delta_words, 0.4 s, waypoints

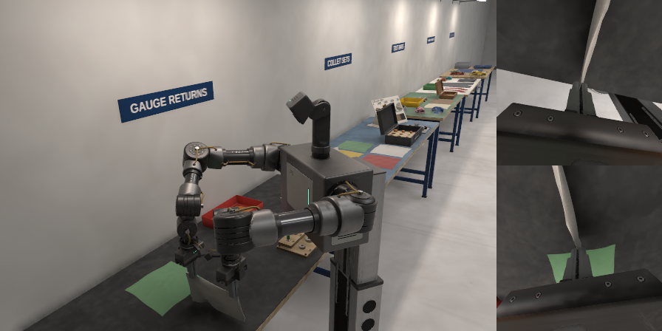R -253 840 1138, -1 100 0, -58 0 -81, 2. L -96 839 1023, -1 100 0, 58 1 81, 2. Base. Camera 985, -2 34 94, 100 5 0

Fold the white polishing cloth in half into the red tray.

R left 39 up 41 near 3 tipnear 3 cw 3 tipleft 2 open 1 L left 45 up 41 near 10 tipnear 3 cw 3 tipleft 2 open 1 B500500500
